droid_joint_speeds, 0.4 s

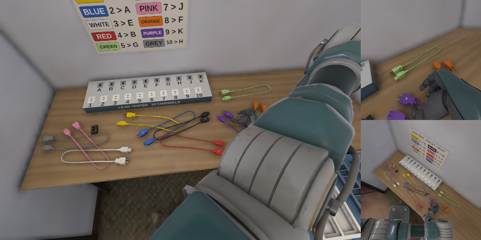R joints 153 88 119 107 -35 -66 -133, 225 -552 34, 71 0 -71, -2 -100 -1, 25, tips 15 19 125, 15 75 125, 6 44 74, -10 41 66, -21 39 60. Torso joints 785. Base. Head -45 57. Camera 100 -56 693, 38 -38 -84, -71 -71 0

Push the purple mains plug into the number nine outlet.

[0.09, 0.17, 0.10, -0.16, 0.05, 0.13, -0.19, 0.85, 0.000, 0.015, 0.000, 0.001, -0.016, 0.000, 0.000, 0.000, 0.000, 0.000, 0.000, 0.000, 0.000, 0.000, 0.000, 0.000, 0.000, 0.000, 0.000, 0.00, 0.00]
